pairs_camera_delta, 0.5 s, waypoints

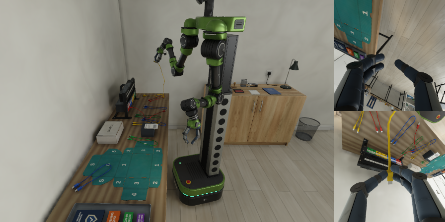R -117 -546 1998, -39 91 13, 58 35 -73, 7, tips 0 -12 145, 12 11 146, -12 13 147. L 146 193 1169, -24 97 4, 93 22 29, 22, tips 0 20 146, 12 -19 147, -12 -19 147. Base. Camera 1706, -1 -89 -46

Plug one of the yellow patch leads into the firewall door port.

R: position x=-69 y=+109 z=-4 rotation rx=+1.6 ry=+3.3 rz=-3.2 grip=-7 thumb thumb_x=+0 thumb_y=+9 thumb_z=-3 index index_x=+0 index_y=-7 index_z=-2 middle middle_x=+0 middle_y=-9 middle_z=-3 | L: position x=+0 y=+0 z=+0 rotation rx=+0.0 ry=+0.0 rz=+0.0 grip=-1 thumb thumb_x=+0 thumb_y=+0 thumb_z=+0 index index_x=+0 index_y=+0 index_z=+0 middle middle_x=+0 middle_y=+0 middle_z=+0 | base forward=+0 left=+0 turn_left=+0.0
